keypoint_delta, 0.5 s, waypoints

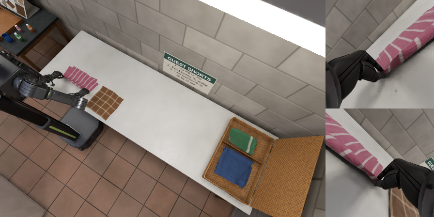R -678 1563 727, 17 95 27, 50 -32 80, 0, tips 12 32 105, 14 43 105, 6 37 53, -8 36 47, -18 35 43. L -941 1562 893, 17 95 27, -50 32 -80, 0, tips 12 -31 105, 14 -42 105, 5 -37 53, -8 -36 47, -18 -35 43. Base. Camera 1583, 3 94 34, 100 -3 0

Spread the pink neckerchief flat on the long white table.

R490499484501500502506496509t501495499i499510500m500499508r500499507l500499505 L491499486499500499504496507t501505499i498488500m500501509r500501507l501502505 B500500500
